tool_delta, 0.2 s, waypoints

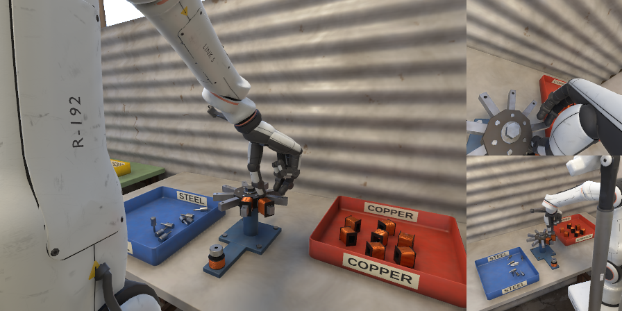R 93 255 645, 0 100 0, 89 0 47, 34, tips 23 39 177, 34 94 178, 9 94 178, -14 57 94, -31 55 84. Base. Camera 414, -1 24 97, 100 3 0

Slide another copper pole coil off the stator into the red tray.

R486496498500500500501t499499500i500499500m500500500l500500500 B500500500
